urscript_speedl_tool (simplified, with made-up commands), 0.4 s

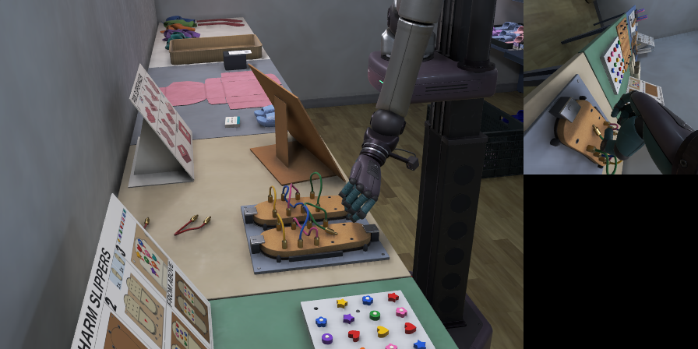R 161 608 1087, -62 79 -3, 5 -1 -100, 12, tips 17 28 106, 17 66 108, 7 44 74, -10 40 66, -21 39 59. Base. Camera 689, -2 42 91, 100 4 0

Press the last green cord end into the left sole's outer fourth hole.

speedl(in_tool([-0.007, -0.002, 0.012, 0.07, 0.20, 0.09]), a=5)
rq_move(222)
set_thumb([0.000, 0.000, 0.000])
set_index([0.000, 0.000, 0.000])
set_middle([0.000, 0.000, 0.000])
set_ring([0.000, 0.000, 0.000])
set_little([0.000, 0.000, 0.000])
set_base([0.000, 0.000, 0.000])
